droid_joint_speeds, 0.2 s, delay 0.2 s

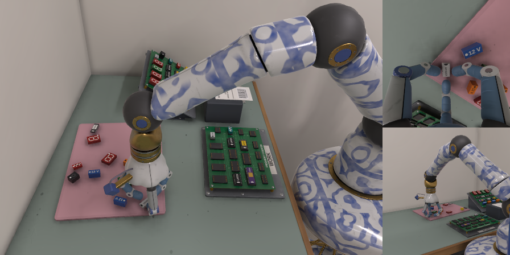R joints -21 43 -17 82 14 56 72, 592 95 13, 0 0 -100, 32 -95 0, 25, tips 0 -21 132, 18 10 132, -18 10 132. Torso joints 483. Base. Camera 526 540 594, -3 -78 -63, -100 0 6

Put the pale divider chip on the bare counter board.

[0.00, 0.00, 0.00, 0.00, 0.00, 0.00, 0.00, 0.85, 0.000, 0.010, 0.005, -0.015, -0.010, -0.010, 0.000, 0.000, 0.000, 0.000, 0.000, 0.000, 0.00]
